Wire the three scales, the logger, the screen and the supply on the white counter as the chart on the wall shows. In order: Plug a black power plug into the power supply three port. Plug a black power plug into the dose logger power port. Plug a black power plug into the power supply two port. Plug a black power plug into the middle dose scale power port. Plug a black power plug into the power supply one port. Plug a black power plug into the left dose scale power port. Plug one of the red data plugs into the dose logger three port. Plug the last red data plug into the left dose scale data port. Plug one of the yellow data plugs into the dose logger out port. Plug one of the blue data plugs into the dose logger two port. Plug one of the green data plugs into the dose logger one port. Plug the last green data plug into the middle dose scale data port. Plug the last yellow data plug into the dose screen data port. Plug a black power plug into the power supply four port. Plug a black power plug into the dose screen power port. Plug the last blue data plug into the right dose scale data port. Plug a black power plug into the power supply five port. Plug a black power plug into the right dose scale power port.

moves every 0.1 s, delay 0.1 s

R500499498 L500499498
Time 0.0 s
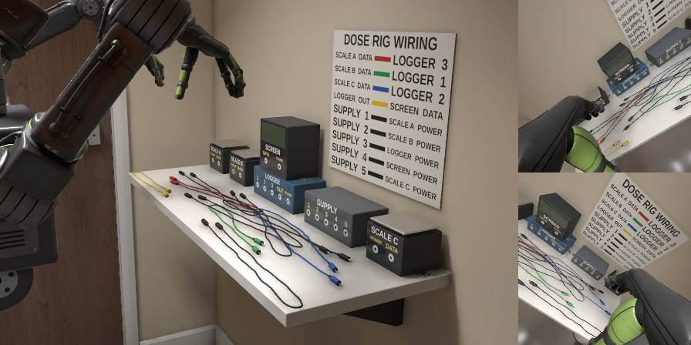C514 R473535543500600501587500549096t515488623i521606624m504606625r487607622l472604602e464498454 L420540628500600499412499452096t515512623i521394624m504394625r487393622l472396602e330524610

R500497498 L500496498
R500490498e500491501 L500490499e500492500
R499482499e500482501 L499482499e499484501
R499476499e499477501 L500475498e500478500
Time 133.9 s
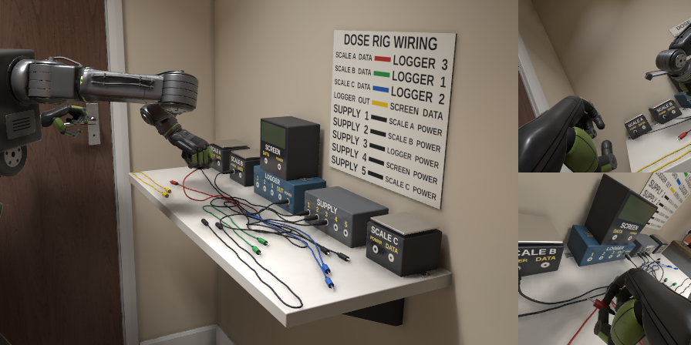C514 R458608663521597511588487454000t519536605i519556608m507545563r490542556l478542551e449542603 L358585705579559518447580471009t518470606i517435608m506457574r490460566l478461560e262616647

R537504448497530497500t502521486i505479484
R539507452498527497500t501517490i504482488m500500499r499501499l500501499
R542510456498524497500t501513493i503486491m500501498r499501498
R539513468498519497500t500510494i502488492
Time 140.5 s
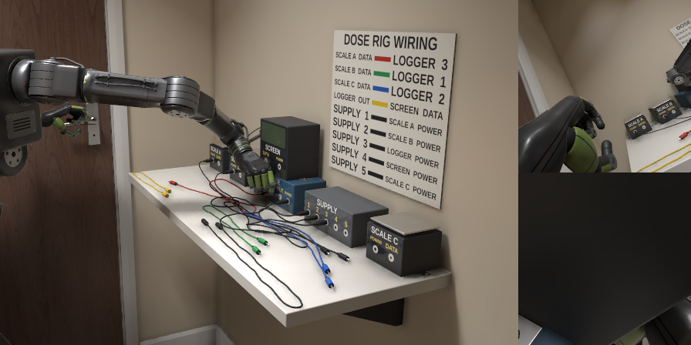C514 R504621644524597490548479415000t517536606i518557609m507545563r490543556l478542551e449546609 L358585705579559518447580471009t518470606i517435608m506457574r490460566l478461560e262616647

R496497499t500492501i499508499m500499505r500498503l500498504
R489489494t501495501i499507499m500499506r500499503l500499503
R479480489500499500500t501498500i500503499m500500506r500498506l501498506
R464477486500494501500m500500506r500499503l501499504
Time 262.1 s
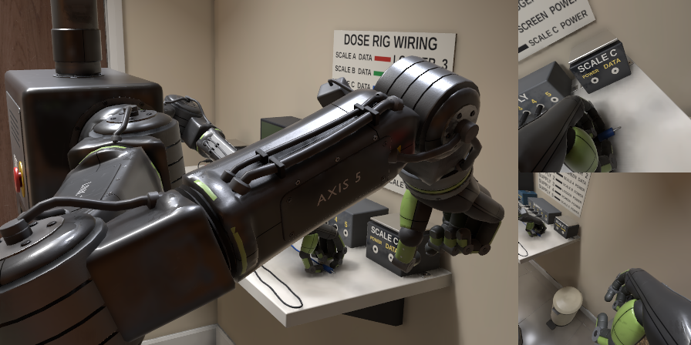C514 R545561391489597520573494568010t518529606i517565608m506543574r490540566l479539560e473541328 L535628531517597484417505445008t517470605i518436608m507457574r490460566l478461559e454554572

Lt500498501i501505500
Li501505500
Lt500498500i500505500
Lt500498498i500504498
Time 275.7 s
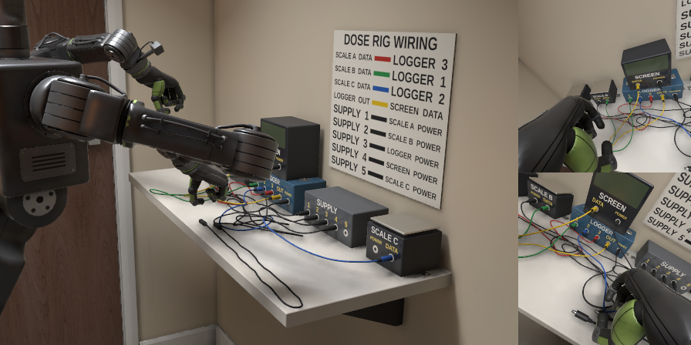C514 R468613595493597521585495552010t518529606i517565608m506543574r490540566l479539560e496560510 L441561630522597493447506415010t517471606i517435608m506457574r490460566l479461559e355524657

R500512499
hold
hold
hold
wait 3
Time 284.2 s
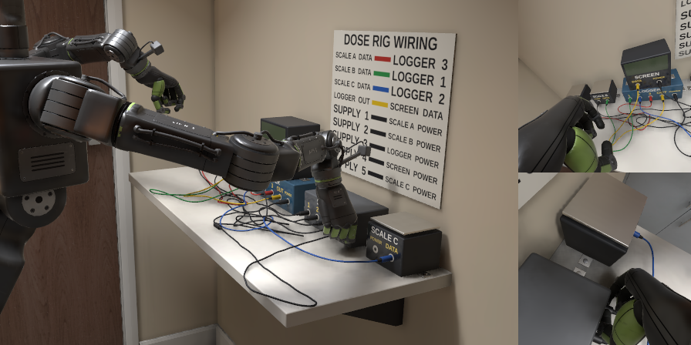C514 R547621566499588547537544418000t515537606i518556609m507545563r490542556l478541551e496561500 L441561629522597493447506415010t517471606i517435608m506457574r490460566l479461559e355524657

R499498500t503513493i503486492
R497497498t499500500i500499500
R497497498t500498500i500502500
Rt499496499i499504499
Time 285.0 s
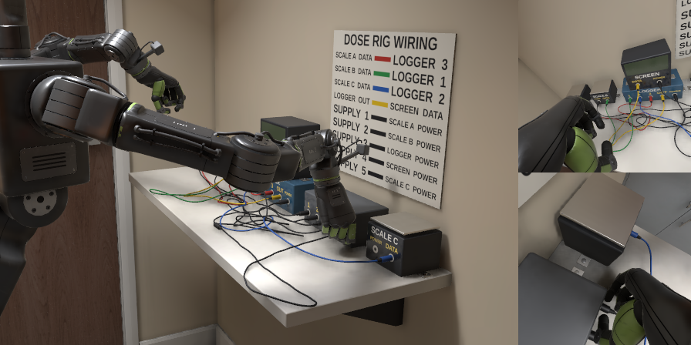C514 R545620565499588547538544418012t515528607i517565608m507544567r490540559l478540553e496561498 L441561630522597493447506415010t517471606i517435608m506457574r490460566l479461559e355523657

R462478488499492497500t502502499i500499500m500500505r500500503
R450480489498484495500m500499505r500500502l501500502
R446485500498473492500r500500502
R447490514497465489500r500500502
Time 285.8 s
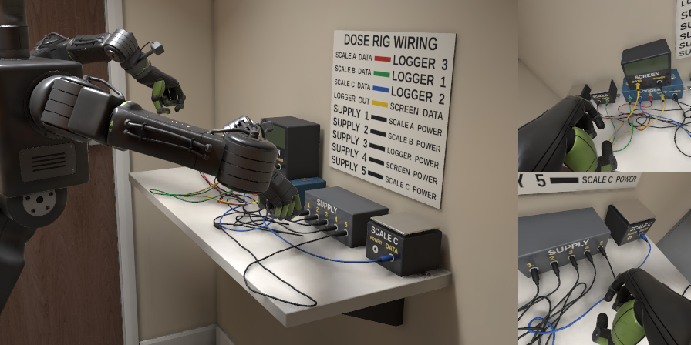C514 R508609569490592537592523468010t517529606i517565608m507543574r490540565l478539559e495557482 L441561630522597493447506415010t517471606i517435608m506457574r490460566l479461559e355524657

R458500525497461487500
R456502526497461487500
R454505527497463488500
R454509528498466489500e501509523
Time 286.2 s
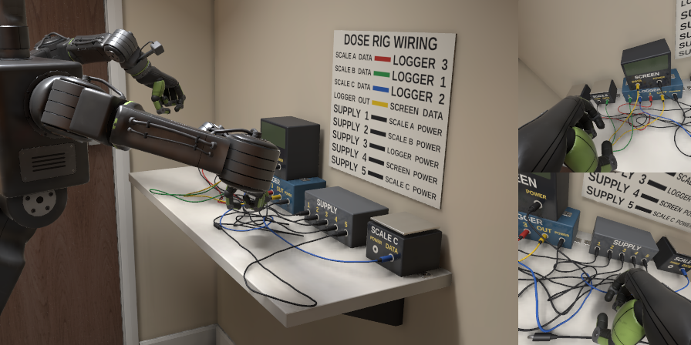C514 R489610579490596527597503524010t517529606i517565608m507543574r490540566l478539560e496558487 L441561629522597493447506415010t517471606i517435608m506457574r490460566l479461559e355524657

R464514521499476492500e500509521
R478517512499487496500
R490513505500494499500
hold
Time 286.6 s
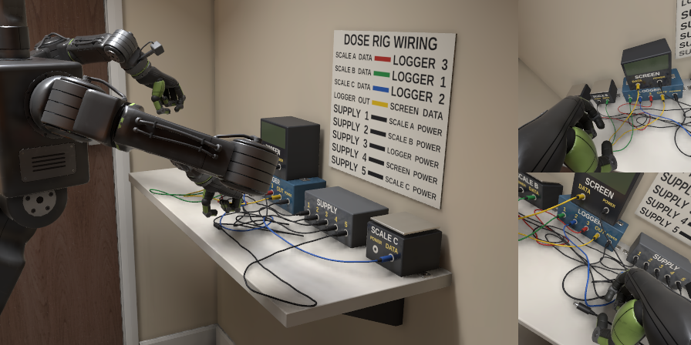C514 R476617587493597522584495553010t517529606i517565608m507543574r490540566l478539560e496562495 L441561630522597493447506415010t517471606i517435608m506457574r490460566l479461559e355524657

hold
R500498499500501500500
R499499499
hold
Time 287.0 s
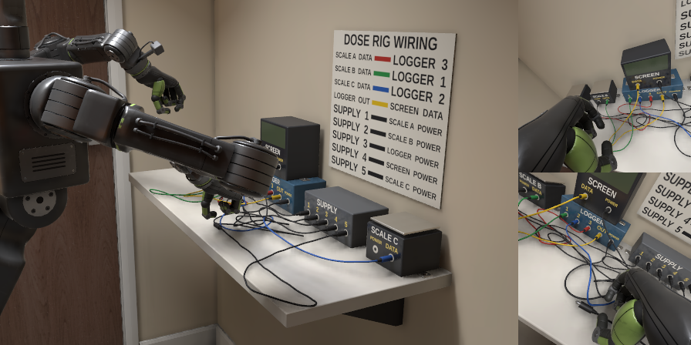C514 R476617587493597522584494553010t517529606i517565608m507543574r490540566l478539560e496563495 L441561630522597493447506415010t517471606i517435608m506457574r490460566l479461559e355524657

R499500500
R497506507500501500500t500503499i500497499r500500499l501500499
R494514513500502500500t500501500i500499500r500501500l501500500
R495519511500502500500t501504499i501496498m500500499r500500499l500500499
R497519506t500499500i500500501m500500501r500500501l500500501
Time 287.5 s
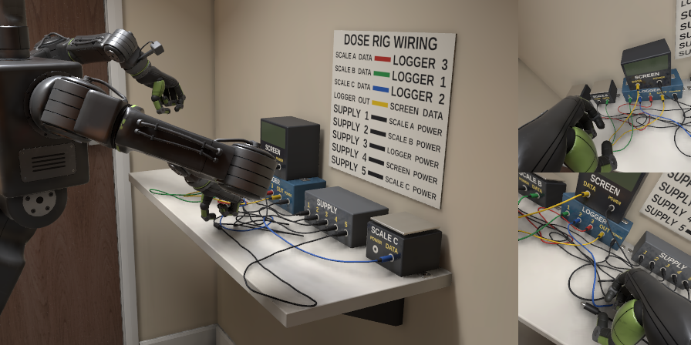C514 R475620590493597522585495552008t518531606i518564608m507543574r490540566l479539559e495566499 L441561630522597493447506415010t517471606i517435608m506457574r490460566l479461559e355524657

R498514503500501500500t500502499i500497499m500500499r500500499l500500499
R499510500t500499501i500501501m500501501r500500501l500500501
hold
R499501499
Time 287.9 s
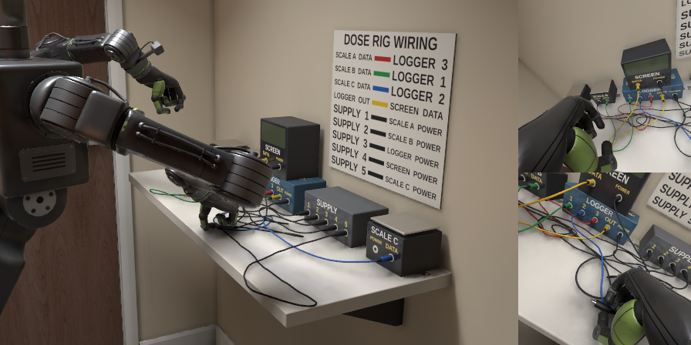C514 R474627592493597522586495551006t518532605i518562607m507543573r490540565l479539559e493570502 L441561630522597493447506415010t517471606i517435608m506457574r490460566l479461559e355524657

hold
Ri499502501
R499500499t499498501
R499498499
R500496500
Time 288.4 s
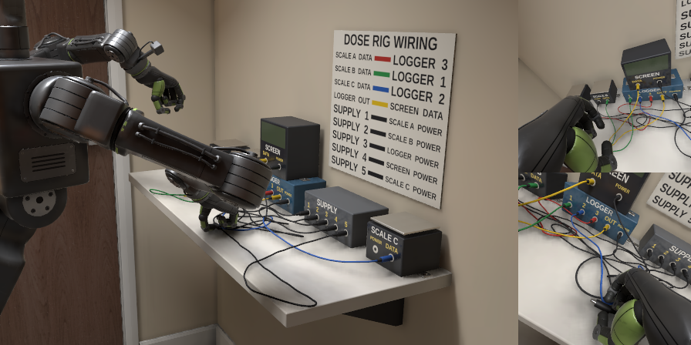C514 R474627592493597522586495551007t518532606i518563607m507544574r490540566l478539560e493570501 L441561630522597493447506415010t517471606i517435608m506457574r490460566l479461559e355524657

R500492500
R499489499e502493503
Rt500501500i500499500
R499497499
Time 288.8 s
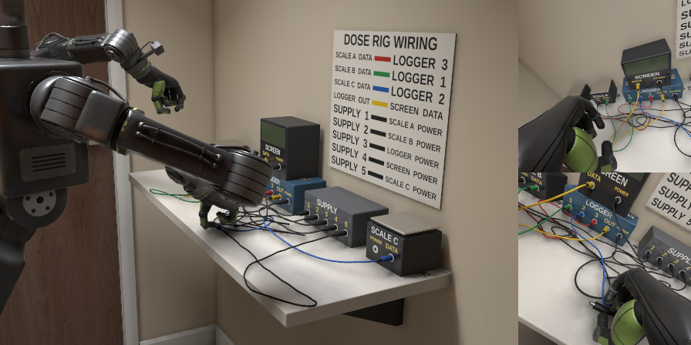C514 R474625592493597522586495551009t517530607i518564608m507544574r490540566l478539560e494569502 L441561630522597493447506415010t517471606i517435608m506457574r490460566l479461559e355524657

R499499499
hold
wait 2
R500498500500498499500t500501499i500498499r500500499
R501498500500497499500t501505497i501494497m500500498r500500498l501500498
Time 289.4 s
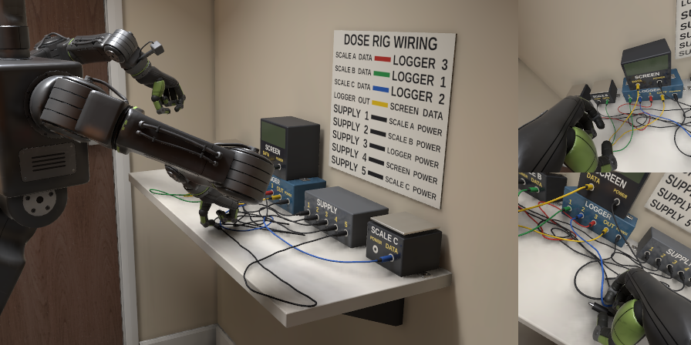C514 R474624592493597522586495551008t517531607i518563608m507544574r490540566l478539560e494568502 L441561630522597493447506415010t517471606i517435608m506457574r490460566l479461559e355524657

R501499500500498500500t500502499i500497499m500499500r500500499l500500499
R500501500t501506497i501494497m500500498r500500498l500500498
R500503499t500500501i500500501m500500501r500500501l500500501
R499505499t500498501i500502501
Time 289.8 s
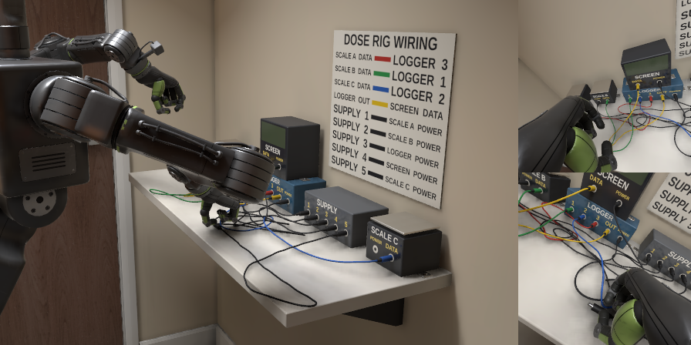C514 R475624592493597522584495553002t518534605i518559606m507543573r490540565l478539559e494568501 L441561630522597493447506415010t517471606i517435608m506457574r490460566l479461559e355524657

R499506499i499504502
R499506499t500498501
hold
R499500500
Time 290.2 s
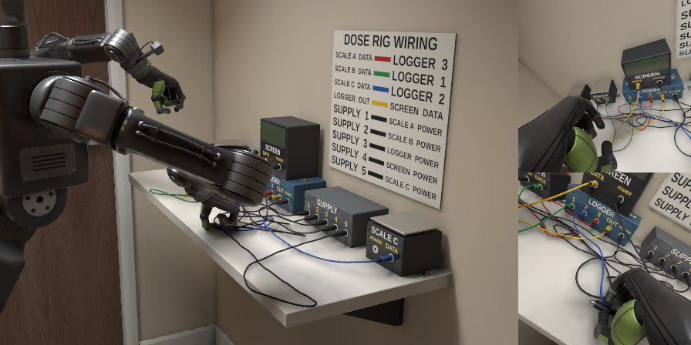C514 R475627592493597521584495553004t518533606i518561607m507544574r490540566l479539560e494569501 L441561630522597493447506415010t517471606i517435608m506457574r490460566l479461559e355524657

hold
hold
hold
R500498499t500505500i501496500
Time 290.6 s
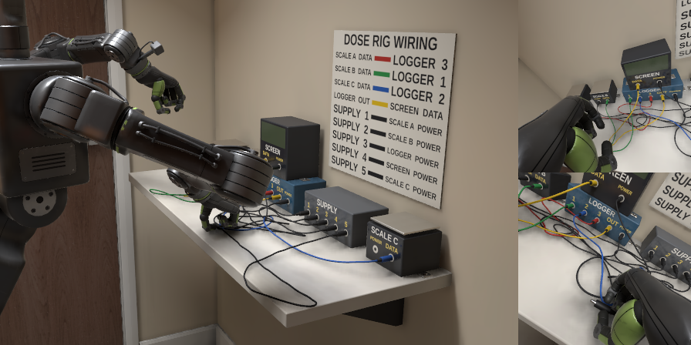C514 R475627592493597522584495553004t518533606i518561607m507544574r490540566l479539560e493569501 L441561630522597493447506415010t517471606i517435608m506457574r490460566l479461559e355524657

R500497499
Ri501495500
R499498500t500498500i500495500
Ri500498499
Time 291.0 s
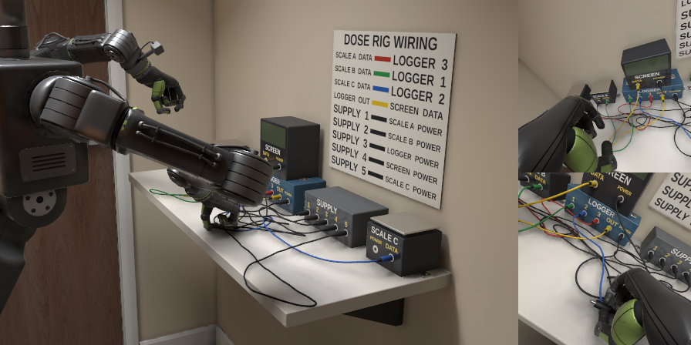C514 R475627592493597522584495553001t518536607i519559609m507544574r490540566l479539560e494569501 L441561630522597493447506415010t517471606i517435608m506457574r490460566l479461559e355524657

Rt501509494i502489493m500500499r500500499l500500499
Rt502521488i504481487m500500497r500500497l501500497
Rt504526482i506477481
Rt503524484i505477482m500500497r500500497
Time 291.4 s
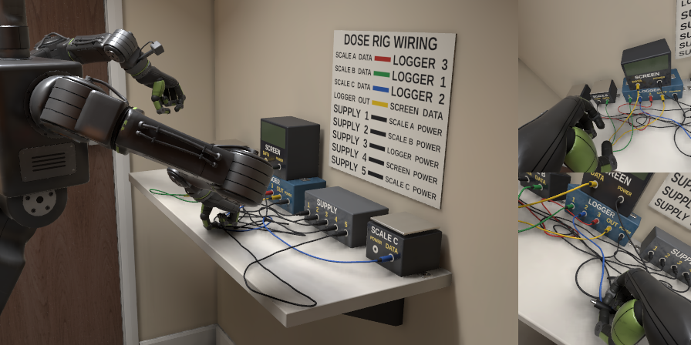C514 R475627592493597522584495553000t517537605i519557608m507544572r490540564l479539558e494569501 L441561630522597493447506415010t517471606i517435608m506457574r490460566l479461559e355524657

Rm500500497r500500497l501500497
Rm500500497
Rt504523484m500500497r500500497
Ri505476482m500500497r500500497l500500498
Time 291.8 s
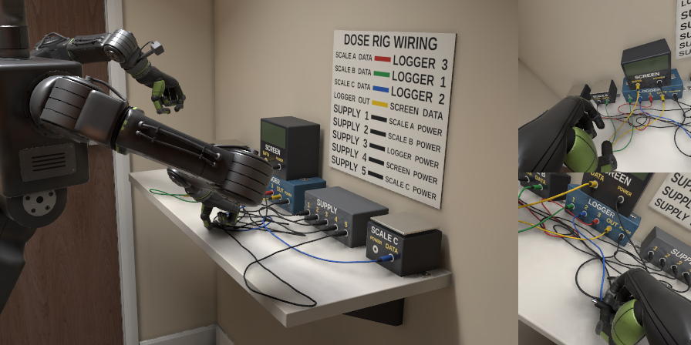C514 R475627592493597522584495553000t517538605i519557608m507544569r490540561l480539555e494569501 L441561630522597493447506415010t517471606i517435608m506457574r490460566l479461559e355524657

R500499498
Rt504524483m500500497r500501497l500500498
hold
hold
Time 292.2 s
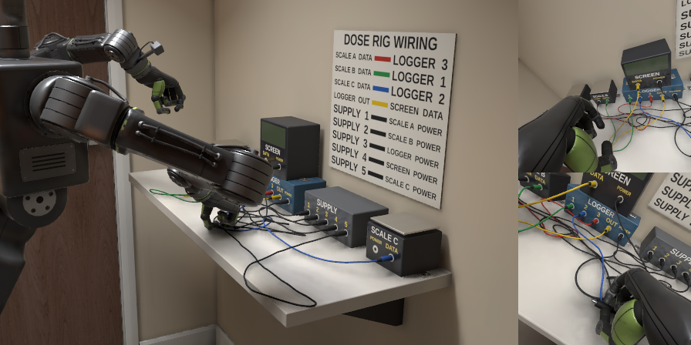C514 R475627592493597522584495553000t517538605i519557608m507544565r491540558l479539553e494569501 L441561630522597493447506415010t517471606i517435608m506457574r490460566l479461559e355524657

Ri506475481m500501498r499501499l500501499
hold
hold
R498496499r500502499l500501499
